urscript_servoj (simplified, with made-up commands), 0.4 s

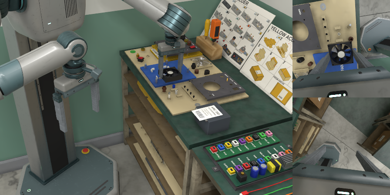R joints 67 49 -68 129 -100 102 -104, 467 -232 300, 0 0 -100, 0 -100 0, 128. L joints 78 -4 128 124 -56 -67 21, 310 482 88, 0 0 -100, -46 -89 0, 91. Torso joints 838. Base. Camera 1230 -819 1027, -52 63 -57, 77 64 1
right: servoj([1.1637, 0.8629, -1.1933, 2.2568, -1.7384, 1.7787, -1.8154])
right: rq_move(0)
left: servoj([1.3662, -0.0621, 2.2337, 2.1661, -0.9749, -1.1717, 0.3594])
left: rq_move(73)
set_torso([0.838])
set_base([0.000, 0.000, 0.0000])

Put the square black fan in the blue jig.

right: servoj([1.1632, 0.8628, -1.1938, 2.2552, -1.7392, 1.7786, -1.8168])
left: servoj([1.2298, 0.1299, 2.2155, 2.1455, -0.9432, -1.2998, 0.1759])
left: rq_move(83)
set_base([0.000, 0.000, 0.0001])
